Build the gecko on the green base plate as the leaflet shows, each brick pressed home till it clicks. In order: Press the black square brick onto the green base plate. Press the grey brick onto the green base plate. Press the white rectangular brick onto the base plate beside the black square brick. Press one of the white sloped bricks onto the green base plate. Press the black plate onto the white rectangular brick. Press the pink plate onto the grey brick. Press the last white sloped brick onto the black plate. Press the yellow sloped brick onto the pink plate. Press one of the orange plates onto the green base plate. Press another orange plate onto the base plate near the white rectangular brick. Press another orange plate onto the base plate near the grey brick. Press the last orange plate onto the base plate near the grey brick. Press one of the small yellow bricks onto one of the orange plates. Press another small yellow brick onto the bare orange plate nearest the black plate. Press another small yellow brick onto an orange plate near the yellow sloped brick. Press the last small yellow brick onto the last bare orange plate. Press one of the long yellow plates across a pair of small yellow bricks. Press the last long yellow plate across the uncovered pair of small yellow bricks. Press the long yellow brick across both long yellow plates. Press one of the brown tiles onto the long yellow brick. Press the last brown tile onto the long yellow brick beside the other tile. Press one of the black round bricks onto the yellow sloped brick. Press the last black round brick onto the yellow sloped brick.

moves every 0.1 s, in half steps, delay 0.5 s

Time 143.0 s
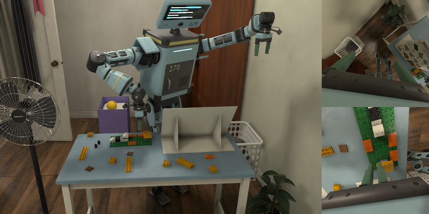C522 R466684607500600499490501599013e406587631 L655583671500600499423499436110e643562739

hold
hold
hold
B503498505
B510492519
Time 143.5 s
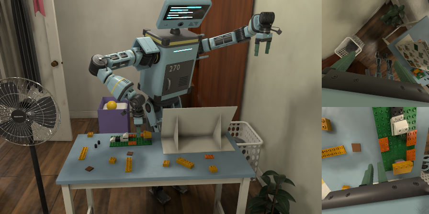C522 R466689598500600499490501599013e409591627 L655583671500600499423499436110e643562739

B520484537
B529479550
B532477556
B529479552
B522484539
B511492520
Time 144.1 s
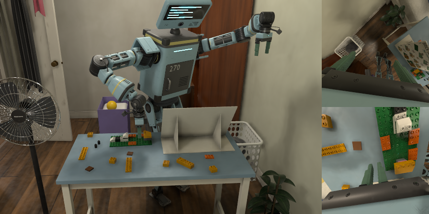C522 R471688593500600499486502599013e415591616 L657582674500600499426499433110e642562741

hold
hold
hold
hold
hold
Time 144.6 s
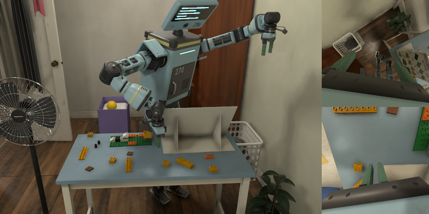C522 R497689568500600500469501595013e436591585 L667583680500600499438499421110e640562745

hold
hold
R520486502500504500539
R548474502500506500500
R576482503500508500500
